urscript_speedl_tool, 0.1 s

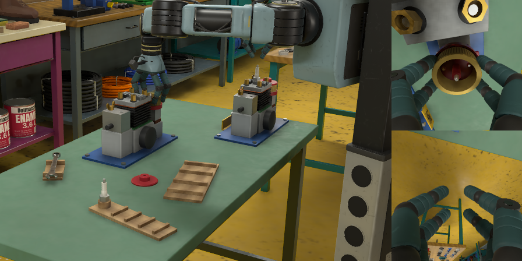R 233 429 2150, 7 96 29, -97 0 23, 19, tips 19 -18 131, 19 17 131, -19 17 131, -19 -17 131. L -121 512 1824, -1 100 1, -80 -1 60, 48, tips 19 32 131, 19 -32 131, -19 -33 131, -19 33 131. Base. Camera 648, 1 32 95, 100 -3 0

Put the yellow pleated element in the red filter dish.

speedl(in_tool([0.000, 0.000, 0.000, 0.00, 0.00, 0.00]), a=5) # right
rq_move(213) # right
set_thumb([0.000, 0.000, 0.000]) # right
set_index([0.000, 0.000, 0.000]) # right
set_middle([0.000, 0.000, 0.000]) # right
set_ring([0.000, 0.000, 0.000]) # right
speedl(in_tool([0.000, 0.000, 0.000, 0.00, 0.00, 0.00]), a=5) # left
rq_move(153) # left
set_thumb([0.001, 0.053, 0.008]) # left
set_index([0.000, -0.081, 0.013]) # left
set_middle([0.000, -0.087, 0.011]) # left
set_ring([0.000, 0.087, 0.011]) # left
set_base([0.000, 0.000, 0.00])
